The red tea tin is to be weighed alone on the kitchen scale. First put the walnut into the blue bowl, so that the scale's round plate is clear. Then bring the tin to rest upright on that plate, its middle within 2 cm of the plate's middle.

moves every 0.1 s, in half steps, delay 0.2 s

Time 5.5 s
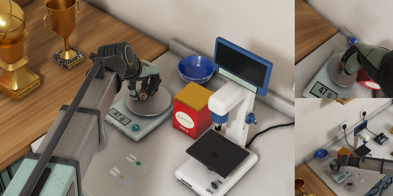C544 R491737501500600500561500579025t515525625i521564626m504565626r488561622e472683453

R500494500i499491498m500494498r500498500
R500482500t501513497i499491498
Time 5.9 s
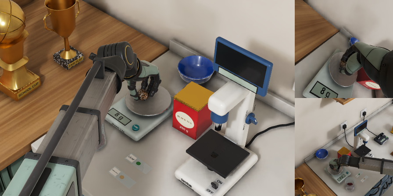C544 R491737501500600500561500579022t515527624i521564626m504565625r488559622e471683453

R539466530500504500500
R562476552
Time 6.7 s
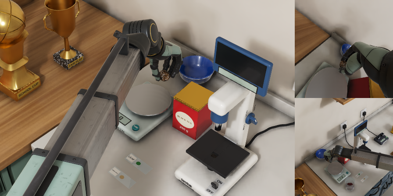C544 R509730515500600500564500577022t515527624i521563626m504565625r488558622e487678468

R584504568502506499500
R565514552
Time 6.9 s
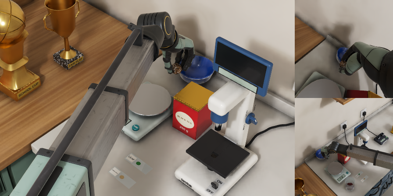C544 R520730525500600499566501575022t515527624i521563626m504565625r488558622e498677480

R543520535500504500500
R521520519
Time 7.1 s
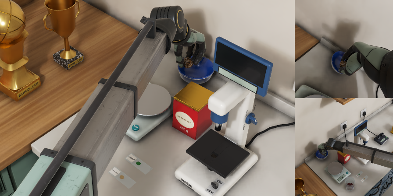C544 R527730530500600500567500574022t515527624i521563626m504565625r488558622e504678485

R508514506
R500508500502500499500
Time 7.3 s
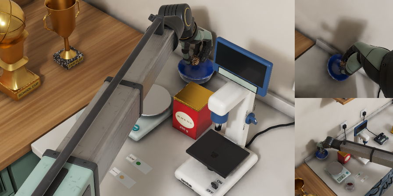C544 R531732533500600500568500573022t515527624i521563626m504565625r488558622e506680488

hold
hold
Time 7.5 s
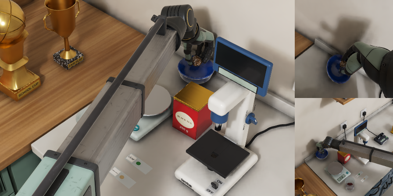C544 R531734534500600500568500573022t515527624i521563626m504565625r488558622e506681488

R500498500
hold
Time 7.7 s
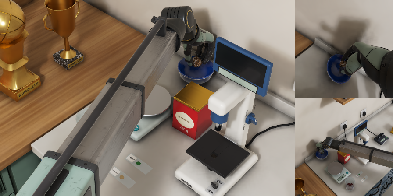C544 R531734534500600500568500573022t515527624i521563626m504565625r488558622e506681488

hold
hold
R500496500
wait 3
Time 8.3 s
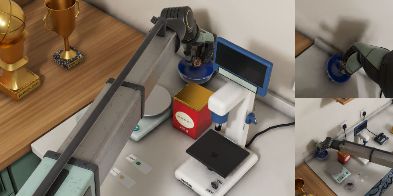C544 R531734534500600500568500573022t515527624i521563626m504565625r488558622e506681487

R500508500
R500520500
R500536500
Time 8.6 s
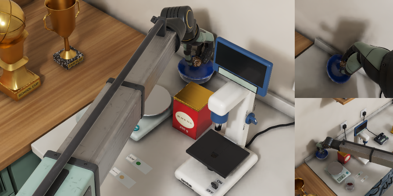C544 R531734534500600500568500573022t515527624i521563626m504565625r488558622e506681487

R500544500
R500546500
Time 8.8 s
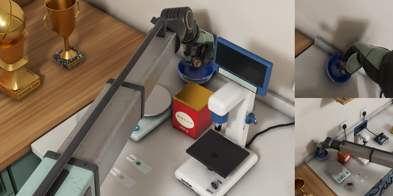C544 R531735534500600500568500573022t515527624i521563626m504565625r488558622e506682488

R500540500
R500528500
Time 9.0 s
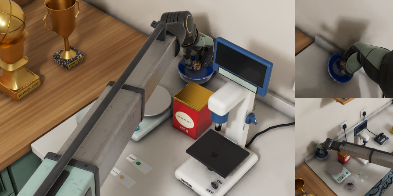C544 R531740534500600500568500573022t515527624i521563626m504565625r488558622e506687488

R500518500
R500510500
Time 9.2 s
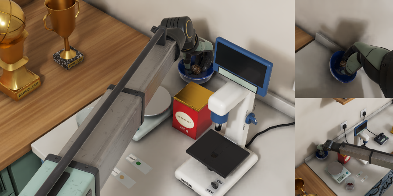C544 R531743534500600500568500573022t515527624i521563626m504565625r488558622e506690488

hold
hold
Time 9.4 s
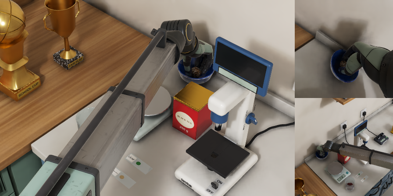C544 R531745534500600500568500573022t515527624i521563626m504565625r488558622e506691488

hold
R500496500t501510498i499493498m501496499
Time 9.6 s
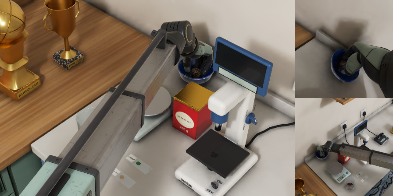C544 R531745534500600500568500573022t515527624i521563626m504565625r488558622e506691488

R500492500t500504499i500498499m500499499
R500482500t500499500i500501500m500501500
R500470500r500501500
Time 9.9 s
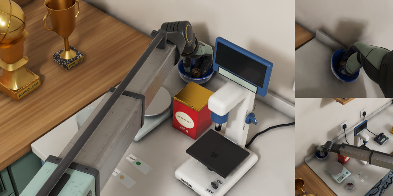C544 R531745534500600500568500573023t515526624i521563626m504565625r488558622e506691488

R500446500i500501500m500501500r500502500
R497428497t500499500i500501500m500501500r500502500
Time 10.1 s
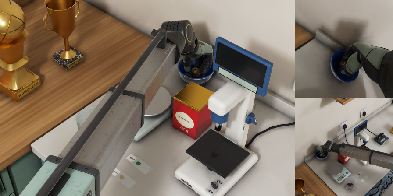C544 R531744534500600500568500573025t515525624i521565626m504566625r488558622e506689488

R494418484t500497500i500503500m500503500r500504500
R490422464t500494500i500508500m500506500r500508500
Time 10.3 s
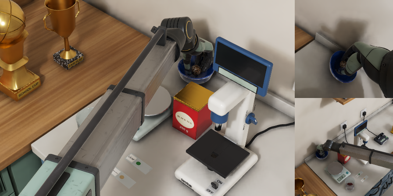C544 R531739534500600500568500573026t515525624i521565626m504567625r488560622e506684487

R482430432t500492500i500511500m500509500r500513500
R471436404t500490500i500511500m500510500r500517500
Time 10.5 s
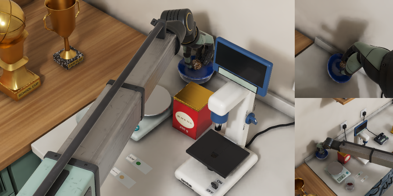C544 R531732532500600500568500573029t515523624i521567626m504568625r488562622e505678485

R463438385500502500500t500490500i500511500m500511500r500515500
R459440377t500489500i500510500m500511500r500513500
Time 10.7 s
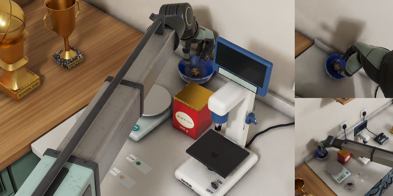C544 R529727526500600500568499573041t515518624i521575626m504574625r488571622e503673478

R466440377t500489500i500511500m500511500r500512500
R476444376498500501500t500489500i500511500m500511500r500512500
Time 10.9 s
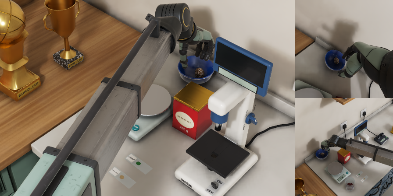C544 R526721516501600501568499573055t515512624i521581626m504581625r488581622e499669468

R494458379498496501500t500489500i500511500m500511500r500511500
R509472387498492501500t500489500i500510500m500511500r500511500
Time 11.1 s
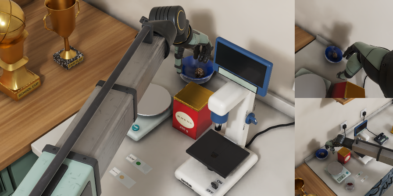C544 R524717508501600501569499573065t515506625i521586626m504587625r488587622e498667462

R519494408498488501500t500489499m500511500r500510500
R520510431500490500500t500493498i500508498m500509499r500508499
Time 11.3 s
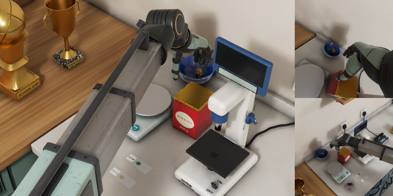C544 R523713495500600501568499573084t515497625i521596626m504596626r488596622e497662447

R513518460t500496499m500505500r500506499
R507518481
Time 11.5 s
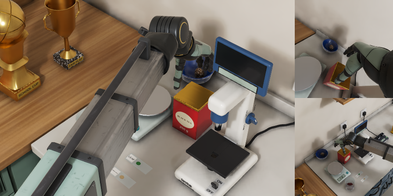C544 R524712489500600500566500575094t515492624i521600626m504601626r488601622e498662443

R503512495497498500500
hold
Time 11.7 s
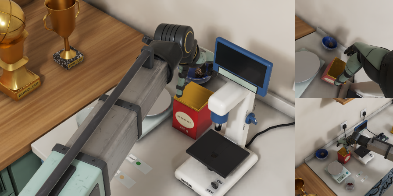C544 R525713484500600501564499577096t515489623i521605624m504606625r487606621e500663438

hold
R500500500500500500500
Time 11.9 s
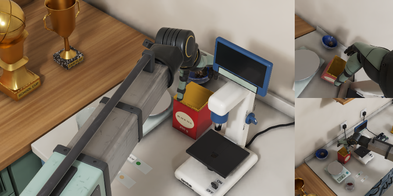C544 R526715484500600500564500577096t515488623i521606624m504606626r487607621e500665438

hold
hold
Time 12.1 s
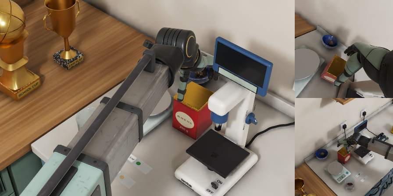C544 R526715483500600500563500577096t515488623i521606624m504606626r487607621e500665438

R501506502
R501516502
R500530500
R500540500
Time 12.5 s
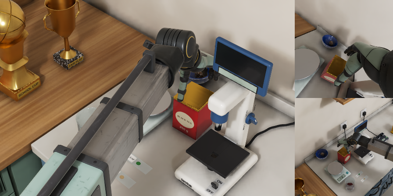C544 R526716483500600500563500577096t515488623i521606624m504606626r487607621e500666438

R500542500
R500536500
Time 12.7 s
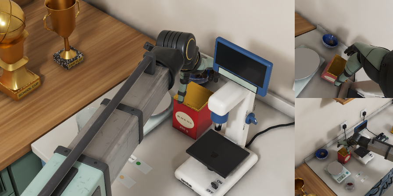C544 R526718483500600500563500577096t515488623i521606624m504606626r487607621e500668437

R500526500
R500518500
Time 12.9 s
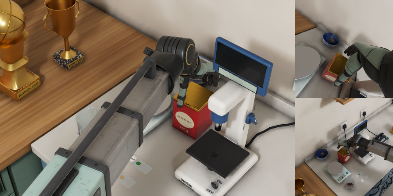C544 R526722483500600500563500577096t515488623i521606624m504606626r487607621e500671437

hold
hold
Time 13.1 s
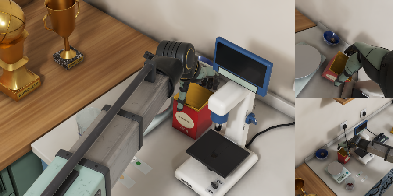C544 R526724483500600500563500577096t515488623i521606624m504606626r487607621e500673437

hold
hold
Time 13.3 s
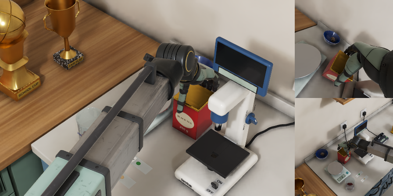C544 R526725483500600500563500577096t515488623i521606624m504606626r487607621e500673437

Rt500503501i500492502m500497500r500496500
Rt500504501i500490501m500495499r500494500
Rt500504501i500492501m500496500r500494500
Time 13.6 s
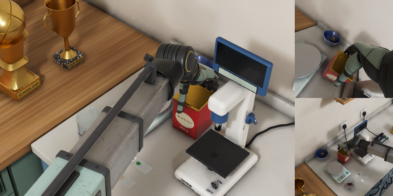C544 R526725483500600500563500577096t515488623i521604625m504606626r487606621e500673437

Rt500505501i500495500m500495500r500494500
Rt500506500i500495500m500495500r500494500
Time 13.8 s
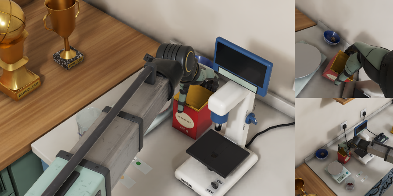C544 R526725483500600500563500577092t515492624i521596625m504602625r488601621e500673437

Ri500495500m500495500r500494500
Rt500504500i500501500m500495500r500494500
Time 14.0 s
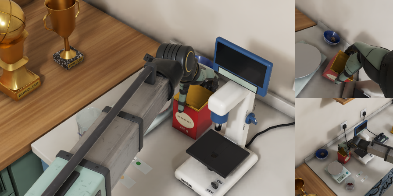C544 R526725483500600500563500577088t515494625i521595625m504600625r488599621e500673437

Rt500505500i500502500m500495500r500494500
Rt500505500m500495500r500494500
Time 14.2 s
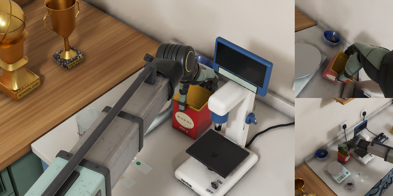C544 R526725483500600500563500577082t515498624i521593625m504596625r488594621e500673437

Rt500499500m500495500r500499500
Rt500499500m500499500
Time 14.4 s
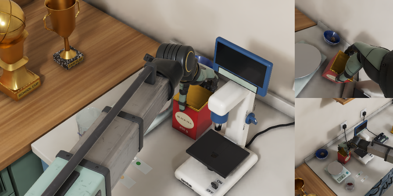C544 R526725483500600500563500577079t515499624i521594625m504593625r488592621e500673437

Rt500508501i500496501r500498501
Rt500516501i500493501m500498500
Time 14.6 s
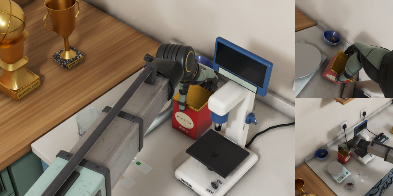C544 R526725483500600500563500577080t515498624i521595625m504592625r487592621e500673437

Rt500519501i500491501m500496500
R500494503
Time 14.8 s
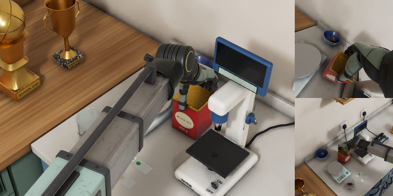C544 R526725483500600500563500577078t515500624i521593626m504592625r487592622e500673437

R500486503t500516500m501495500
R499474498500502500500
R495464494500504500500
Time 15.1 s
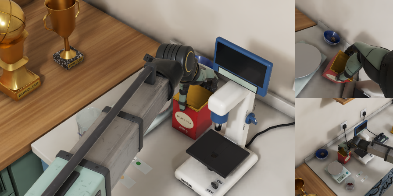C544 R526725483500600500563500577076t516502625i521593626m504592625r487593622e500673438

R487456482500510500500t499515500m500495500
R476450468500518500500
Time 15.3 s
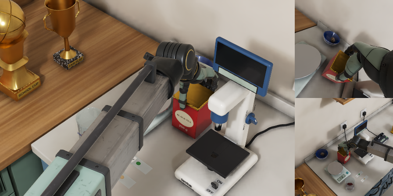C544 R526724484500600500564500577076t516502625i521593626m504592625r487593622e500672438

R463448453500526500500
R451450445500530500500
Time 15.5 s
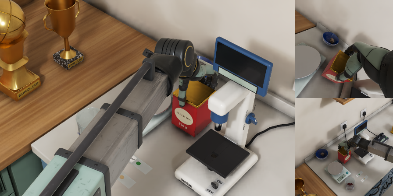C544 R525721483500600500565500576076t516502625i521593626m504592625r487593622e499669437

R447456450500528500500
R449462465500522500500
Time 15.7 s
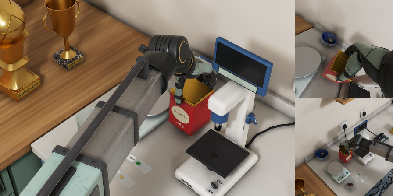C544 R523716479500600500570500571076t515502625i521592626m504592625r487593622e495666434

R453468490
R457472518500502500500
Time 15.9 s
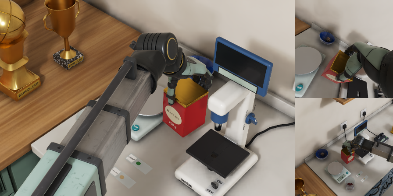C544 R517712473500600500577500563076t515502624i521592626m504592625r487593622e487662429

R458480546499490498500
R459484572499480498500
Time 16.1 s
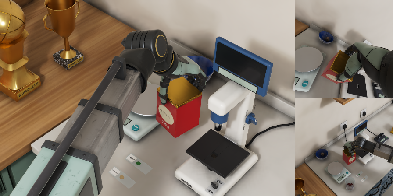C544 R513709472500600501580500560076t515502624i521592626m504592625r487593622e484660430

R456490590500474500500
R452494601500472500500
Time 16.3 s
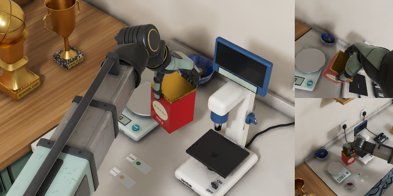C544 R510708476500600500578500563076t515502624i521592626m504592625r487593622e481659434

R448502596501474502500
R448508584500480500500
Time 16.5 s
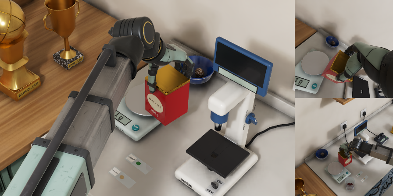C544 R507707482501600500574499567076t515502624i521592626m504592625r487593622e481658437

R454514563501488502500
R464522544500494500500
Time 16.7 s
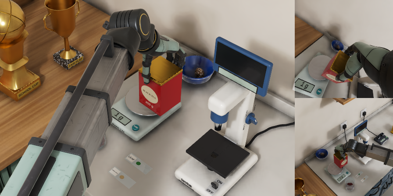C544 R502707491501600500568500573076t515502624i521592626m504592625r487593622e479658444

R477524525
R488520513500498500500
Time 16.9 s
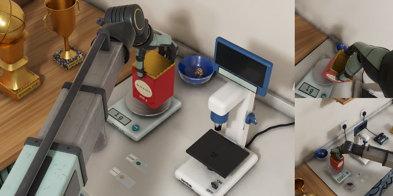C544 R497709498501600500565500576076t515502624i521592626m504592625r487593622e475660451

R495512504
hold
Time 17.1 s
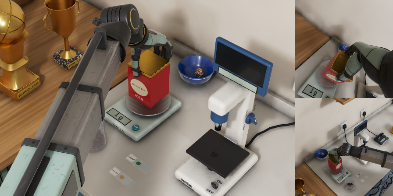C544 R495712500501600500564500577076t515502624i521592626m504592625r487593622e474662452

hold
R502498499
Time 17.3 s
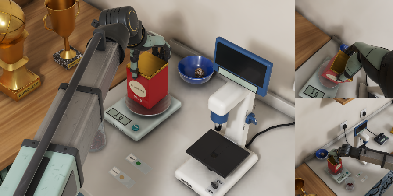C544 R495713500501600500564500577076t515502624i521592626m504592625r487593622e474663452

hold
hold
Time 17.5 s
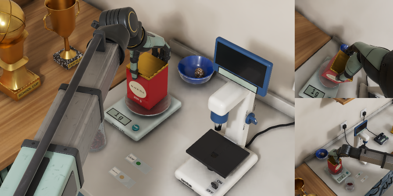C544 R495713500500600500564500577076t515502624i521592626m504592625r487593622e474663452

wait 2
R500500500
R500506500
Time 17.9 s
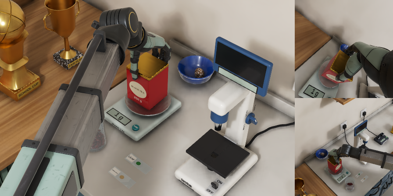C544 R495713500500600500564500577076t515502624i521592626m504592625r487593622e474663452

R500510500
R500510500
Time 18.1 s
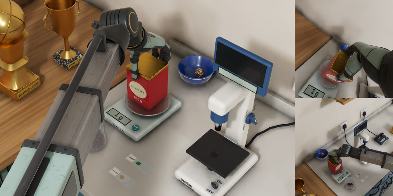C544 R495714500500600500564500577076t515502624i521592626m504592625r487593622e474663452

R500510500i499492500r501498500
R500508500
